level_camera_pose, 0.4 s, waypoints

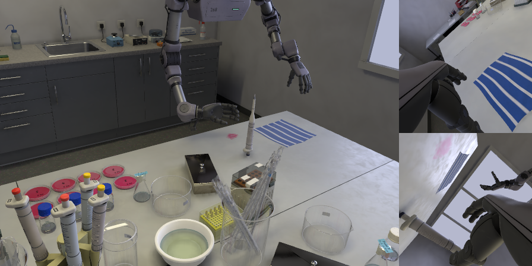R 170 658 1475, 74 0 -68, 68 0 74, 72, tips 15 3 125, 24 90 125, 5 90 125, -15 91 122, -37 90 108. L 542 599 1797, 0 100 0, -46 0 89, 96, tips 15 12 123, 26 -105 124, 5 -106 125, -16 -106 122, -40 -102 103. Base. Camera 802, 2 44 90, 100 -4 0
R542664619574500432568500574072t500500500i500500500m500500500r500500500l500500500 L635650699500600500454500589096t500500500i500500500m500500500r500500500l500500500 B500500500

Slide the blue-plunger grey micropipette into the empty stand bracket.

R547668616573500432568500573064t500505500i499494500m500494500r501494500l502491501
